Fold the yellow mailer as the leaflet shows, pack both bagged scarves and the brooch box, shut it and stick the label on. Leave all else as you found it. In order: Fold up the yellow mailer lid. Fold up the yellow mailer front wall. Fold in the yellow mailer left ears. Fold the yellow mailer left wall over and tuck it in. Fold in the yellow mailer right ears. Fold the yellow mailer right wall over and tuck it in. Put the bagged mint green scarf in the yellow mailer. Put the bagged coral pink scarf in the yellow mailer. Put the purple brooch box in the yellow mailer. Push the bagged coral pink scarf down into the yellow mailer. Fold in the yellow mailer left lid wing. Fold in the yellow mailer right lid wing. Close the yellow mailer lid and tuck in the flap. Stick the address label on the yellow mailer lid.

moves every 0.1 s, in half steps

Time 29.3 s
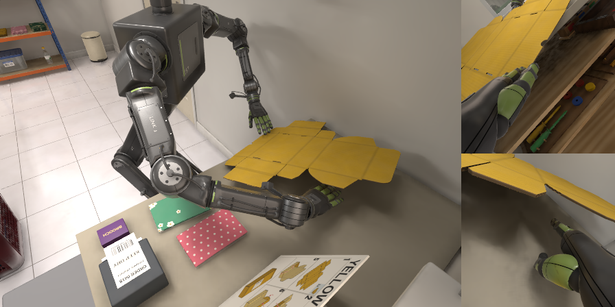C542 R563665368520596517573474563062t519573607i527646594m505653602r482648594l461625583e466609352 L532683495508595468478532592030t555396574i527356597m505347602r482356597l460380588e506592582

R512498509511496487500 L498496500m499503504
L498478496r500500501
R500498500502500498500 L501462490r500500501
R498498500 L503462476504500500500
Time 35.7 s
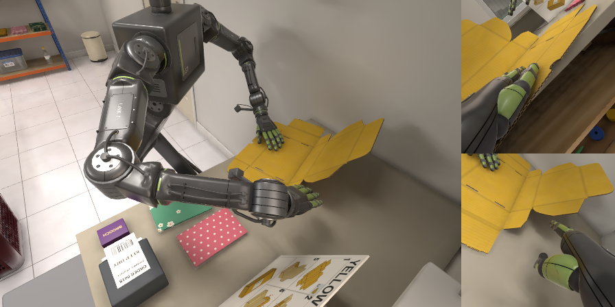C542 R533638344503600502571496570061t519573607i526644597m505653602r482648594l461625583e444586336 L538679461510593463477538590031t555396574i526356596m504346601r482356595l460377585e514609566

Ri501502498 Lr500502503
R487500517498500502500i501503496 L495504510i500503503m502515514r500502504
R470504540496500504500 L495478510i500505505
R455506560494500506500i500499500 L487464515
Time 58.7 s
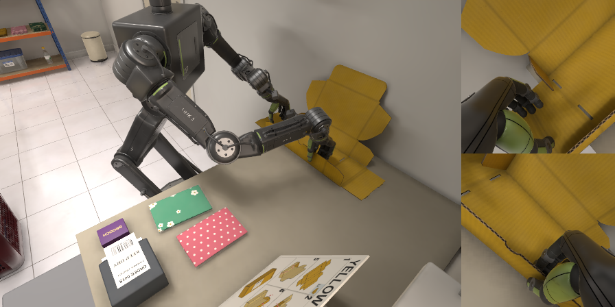C542 R576657421491599490573513567000t516536624i520550625m504548623r488545621l472549609e494613383 L551653478503600494408500461045t515483624i521423625m504424626r487423621l472421609e515624542

L450502531
L460502506500502500500
L469502486
L471500472500502502500e531484486
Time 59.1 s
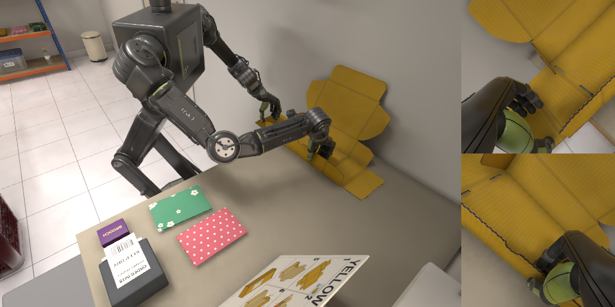C542 R576657421491599490573513567000t515536624i520550625m504548623r488545621l472549609e494613383 L543654479503600493407500462045t515483624i521423625m504424626r487423621l472421609e510626547

L470500470e585432489
L468502470e605406476
Rt502521492 L476504469502496502500e589416455
L504502464502494502500e557446451
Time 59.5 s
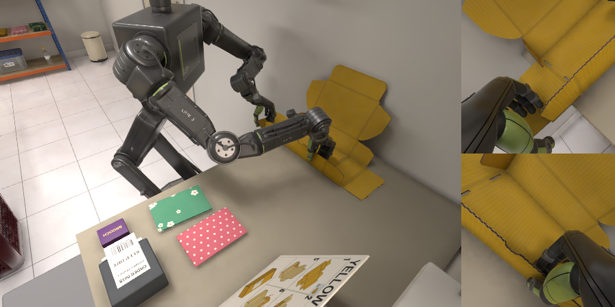C542 R576657421491599490573513567000t516536624i520550625m504548623r488545621l472549609e495613383 L537654472503600493408500462045t515483624i521423625m504424626r487423621l472421609e528610541

L530500464500494502500e528474461
L541500474500494502500
L546500493500494504500
L557500515500492506500
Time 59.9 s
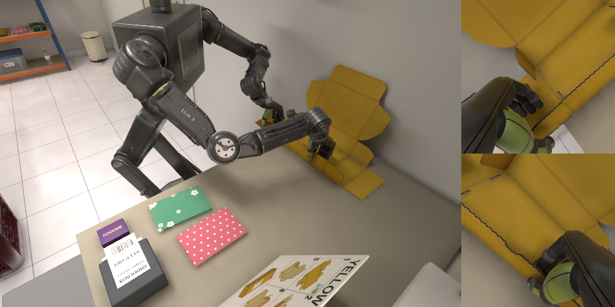C542 R576657421491599491573513567000t516536624i520550625m504548623r488545621l472549609e495613383 L547655468501600493410498457045t515483624i521423625m504424626r487423621l472421609e532606536

L565500528498490508500
L567500522498490508500
L564502505498490508500e510482501
L561502485499488510500t500497500
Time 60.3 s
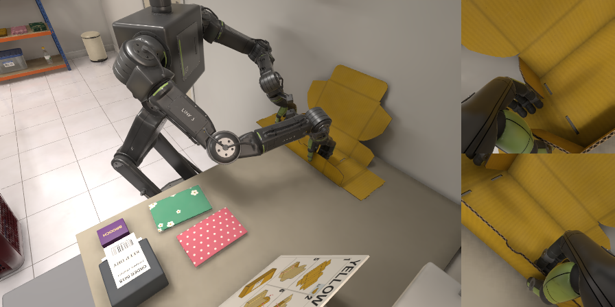C542 R576657421491599490573513567000t516536624i520550625m504548623r488545621l472549609e495613383 L561655471495600492414491450047t514485624i521423625m504424626r487423621l472421609e534603539

L556500465499486510500t501497500
L541500446499486510500
L523500437497488512500t502497500
L501502436497492510500
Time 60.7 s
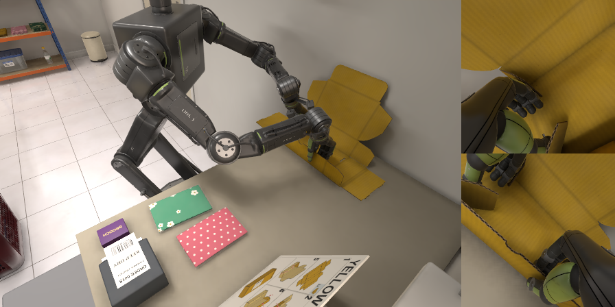C542 R576657421491599491573513567000t516536624i520550625m504548623r488545621l472549609e495613383 L568656460486599490420483442043t514482624i521423625m504424626r487423621l472421609e536603527

L493494450498498504500
L503472488500500498500t501501500
L513450521504502492500e513470517
L508436530507508490500
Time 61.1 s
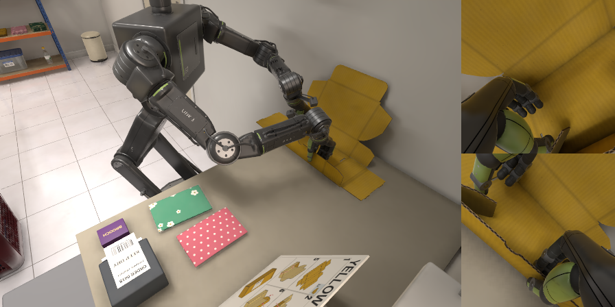C542 R576657421491599491573513567000t516536624i520550625m504548623r488545621l472549609e494613383 L569648459489599491419486443043t515481624i521423625m504424626r487423621l472421609e538600523

L498434528509514488500t501502500
L488448527507518488500e512462535
L478468533505522490500t500501500e510458545
L468490542504526492500
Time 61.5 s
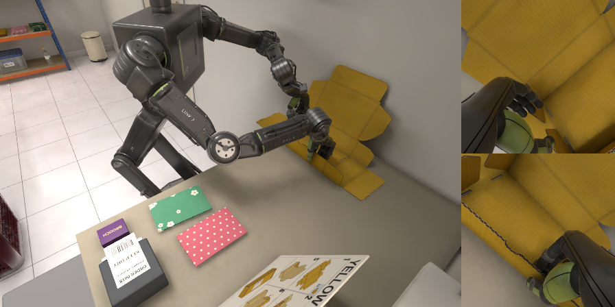C542 R576657421491599491573513567000t516536624i520550625m504548623r488545621l472549609e494613383 L566639466496600497411495455045t516483624i521423625m504424626r487423621l472421609e540592531

L461506552504530494500t499500500
L457514558504532492500
L457514556502532492500
L461510548502530494500
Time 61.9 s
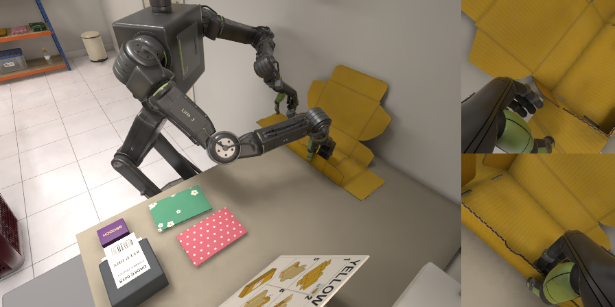C542 R576657421491599491573513567000t516536624i520550625m504548623r488545621l472549609e494613383 L557642478502600500402502478045t515483624i521423625m504424626r487423621l472421609e536591547

L470508536502524496500
L483504519500512498500
hold
hold
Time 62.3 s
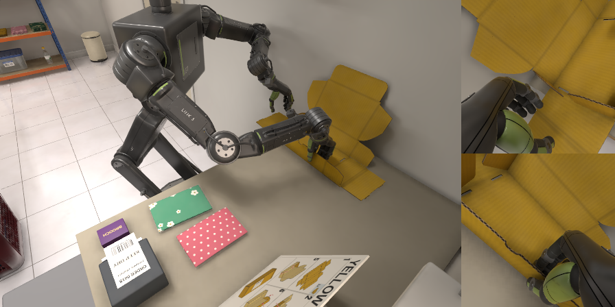C542 R576658421491599491573513567000t516536624i520550625m504548623r488545621l472549609e494613383 L554643482503600500401503486045t515483624i521423625m504424626r487423621l472421609e532590555

R498508498498502506500 L487514521500510496500t500502500i500498500m500497500r500498500l500498500e484494529
R504500504496502506500 L473530549500520492500t500514500i500486500m500485500r500486500l501489500e462492564
R517498515500502500500 L462540568500524492500t500526500i500475500m500476500r500479501l500480496e441494585
R529498524508500492500 L456542576499528490500t500531495i500467494m500468495r500473498l500476490e425488592
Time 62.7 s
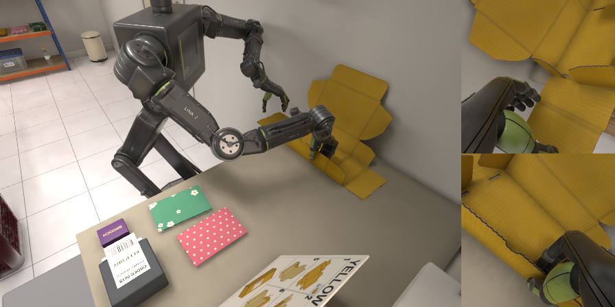C542 R579657423490599491574514566000t515536624i520550625m504549623r488546621l472549609e497612385 L549650493509600499400509501084t515503625i521403626m504405626r487406622l472405607e525589567

R536500530513498487500 L454542578499526490500t500529491i500465484m500468488r500465487l499472482e419480590
R537500528513500485500 L452542577500522492500t501527484i500472482m500474486r500468483l498475480e418476578
R538500530513500485500 L450542575500514492500t499520486r500479486e422474566
R539500528513500485500 L448540571498508494500t499512490m500490492
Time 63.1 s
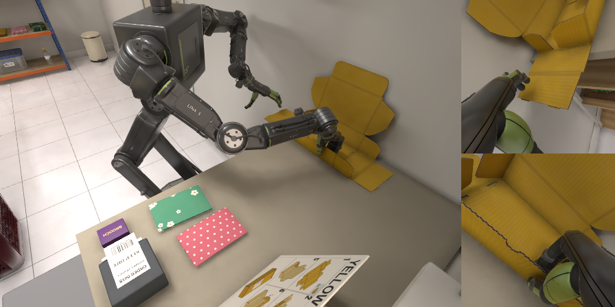C542 R588657430501600500574499567000t515537624i520550625m504549623r488546621l472549609e500611391 L539659510515599498402515516096t515534609i521371608m504374612r487371606l470377587e507584584

R537500528513500487500 L455534560498504496500t498504496l499496496
R533500524511500487500 L463534548500502496500r500499499
R519504513506500492500 L476544529498504494500t501500499
R504506502 L489556509498508492500
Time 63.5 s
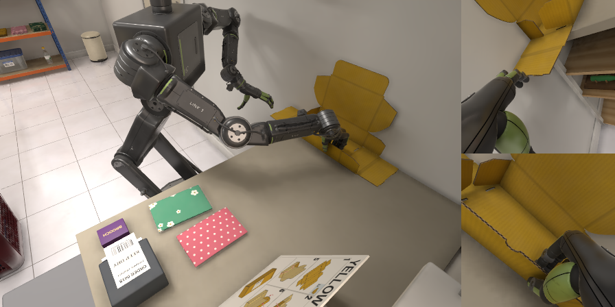C542 R595657435508600506573490567000t516537624i520550625m504549623r488546621l472549609e502609396 L532669519519598496404519519096t515536606i521370607m504370608r487369604l470376585e499582589

R498506498 L498558496498508492500
L503550486498510492500
L515528475500508494500
R496506498500500500500 L528506463500506498500e527518479
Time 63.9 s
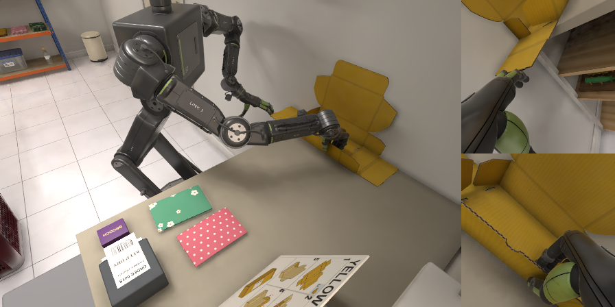C542 R595657435508599506573490567000t516537624i520550625m504549623r488546621l472549609e502609397 L534678515523597494406524525096t515536606i521370607m504370608r487369604l470376585e502590586

L532490460500508502500e527504483
L534478460502510504500e523494489
L538460462504514508500i504495497e520478495
Rt506521492i500488495m500497498r501497498 L542446464505518512500i505491494
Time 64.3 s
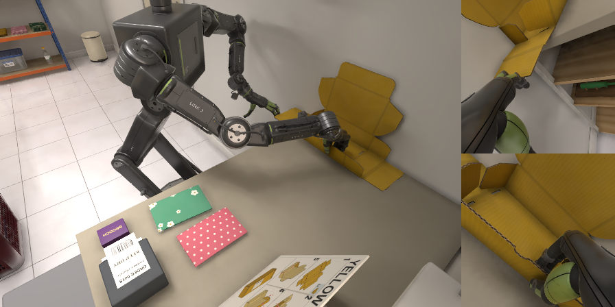C542 R595658433509599506574490567000t511536624i519550625m504549623r488546622l472549609e502609396 L541673510518598494407519531096t515536606i515378612m502372609r487369604l470376585e506588584

L538442468505520514500i506489493m502497499
Rt509522492 L534446470505520512500i507487492
L521464479504514508500i508487491m503496499
Rt510523491i500489495m500499500r500499500 Li509486491
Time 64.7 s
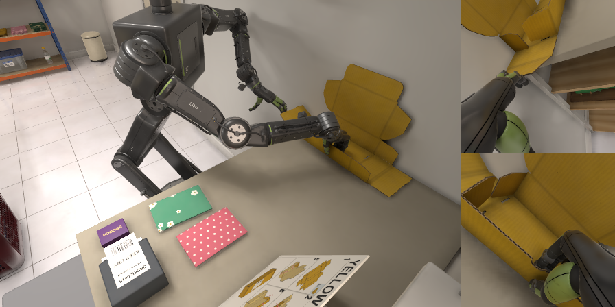C542 R595658432509599506574490567000t511535624i519549625m504548622r488545621l472549609e502609396 L545665506511599495409512539096t515536606i517371607m504369608r487369604l470376585e508582585

R493500516 Li509489492
Li510492494m501500500
L502502494i509497497m499501500
Li504500500m499502500
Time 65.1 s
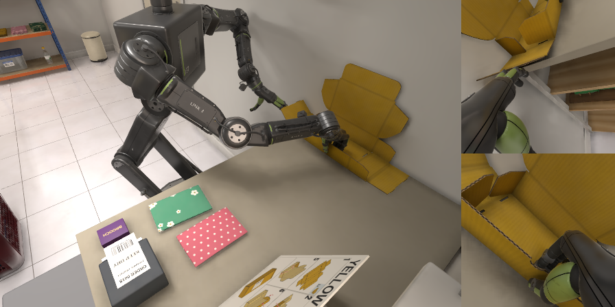C542 R595658434508599506573490567000t513536624i519550625m504549623r488546621l472549609e502610397 L546665505510599495409511540096t515536606i527363601m505369608r487369604l470376585e508582584

Li502502501
Rt509522491r500498499 L496498498500502498500i501503502
L500504498495500486500i500504503
L504510496490498471500i499504503
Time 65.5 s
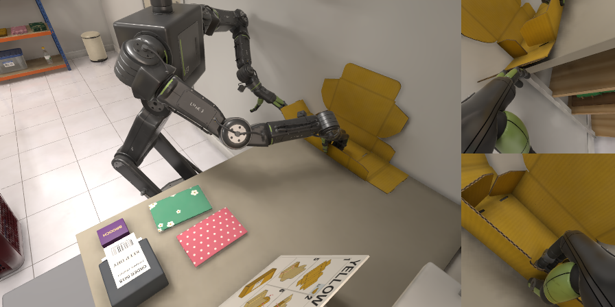C542 R595658434508599507573490567000t514536624i519550625m504549623r488546621l472549609e502610397 L547666505517598492410519540096t515536606i527367604m504370608r487369604l470376585e508583584

L504514496486496465500i496503503
L504514496484498463500i494502502m500499500
L506514496484498463500
L506512492486500465500e505536484
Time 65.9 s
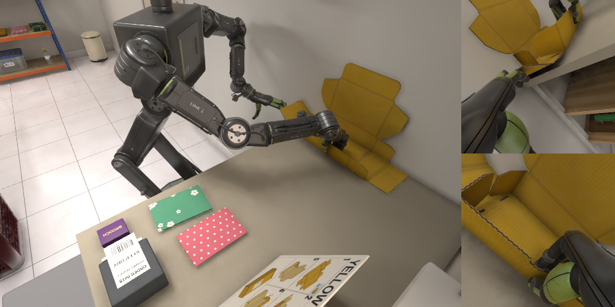C542 R595658434508599507573490567000t514536624i519550625m504549623r488546621l472549609e502610396 L549669504543588481419547534096t515536606i522370607m504370608r487369604l470376585e506591583

L511504489491504479500
L519494485498508496500
L523490483502512502500
L519490485502512504500
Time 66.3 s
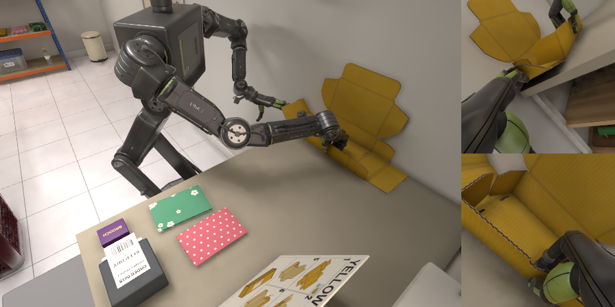C542 R595658434508599507573490567000t514536624i519550625m504549623r488546621l472549609e502610396 L553669501545586476423551539096t515536606i521370607m504370608r487369604l470376585e507593581

L511492491m501499500
L502496496502502500500
hold
hold
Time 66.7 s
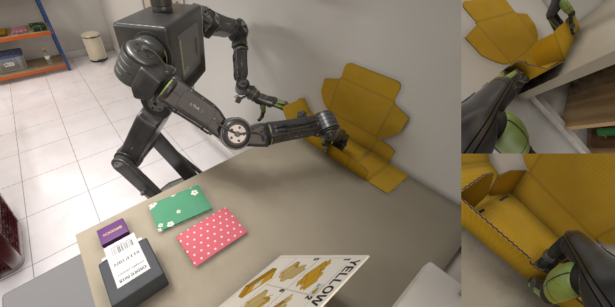C542 R595658434508599506573490567000t514536624i519550625m504549623r488546621l472549609e502610396 L554668500544586476424550540096t515536606i521370607m504370609r487369604l470376585e508592581

R500498502 L515478491506506508500t500493507i500513510m500512510r500512510l502511511
R502498502 L529460482509514517500t500488510m500513510
R504498504t509522491i501490496m501498499 L535456478511516519500i500513510m500513510r500512509l502511511
R506498506 L531462476513516519500t500492506i500512508m500513508r500513508l500511508
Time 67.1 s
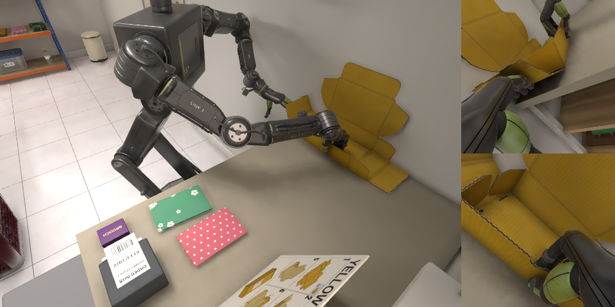C542 R595658435508600506573490567000t515536624i520550625m504549623r488546621l472549609e502609397 L560662497532592479423538550096t515525615i521383618m504384620r487382615l472389598e510586582

R506496506 L527460479511516517500t500495503i500512507m500513506r500512507l500515509
R504496506 L521456483509514515500t500496502i500513506m501513504r500512505l500512507
R502498504 L519458487511512515500t500496502i500512504m501512502r500511502
R500500504 L519460485509510513500t500494503i500510502m500513500r500510501l500506503
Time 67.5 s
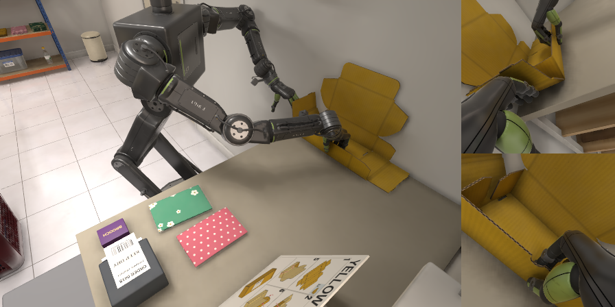C542 R596658435508600506573490567000t515536624i520549625m505549623r488546621l472549609e504608399 L565653493520597484425525561096t515519619i521399625m504402626r487398621l472403606e515577580

R498504502 L519464485508508508500t500492505i500513501m500511500r500513500l500507503e527460483
L517468487506508504500t500492504i500511500m500511500r500513500l500508503e523462485
R498504502 L517468487504508504500t500489503i500510500m500512500r500512500l501511501
L517468485502506502500t500489502i500510500m500512500r500513500l501511500
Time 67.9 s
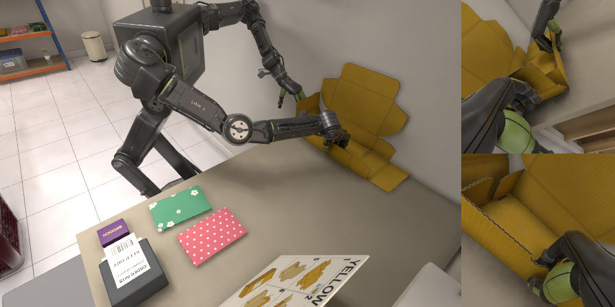C542 R596658435508599506573490567000t515536624i520549625m505549623r488546621l472549609e503608399 L569646491515598486427520566077t515508624i521413626m504418626r487414621l473416610e520569577

R496504502 L517466481498506498500t500487501i500511500m500505500r500511500l500504500
L519466477492508494500t500488500i500504500m500503500r500505500l500503500
L524470471489508489500t500489500i500504500r500503500
L524476467489506487500t500489500l500502500
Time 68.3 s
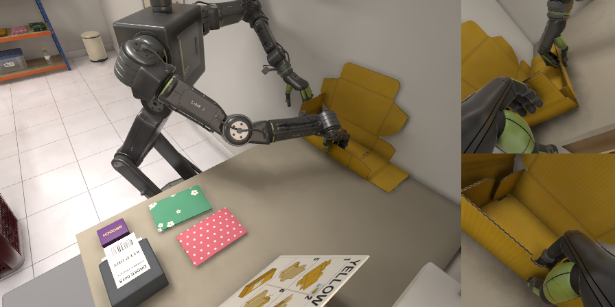C542 R596658435508599506573490567000t515536624i520549625m505549623r488546621l472549609e503608398 L574640485519596480432528568056t515493625i521421626m504423626r487422621l473420609e522567575

L515488479492502492500t500493500i500501500
Lt500493500i500506499m500502499
L498498498t501484498i500510498m500504499
Lt501480497i499512498m500504499
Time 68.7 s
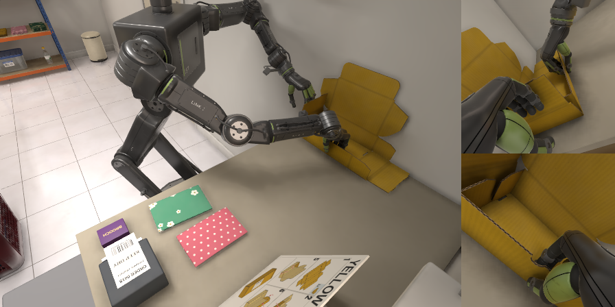C542 R596658435508599506573490567000t515536624i520550625m505549623r488546621l472549609e503608398 L576639483522595477433531568036t516479624i521430624m504427625r487423621l473420609e522569575

Lt499500500i500496501m500496501
L500498496t499508501m500494501
R500504504 L513494481492502492500m500494501
R502504506 L526492465485502483500i500497500m500495501
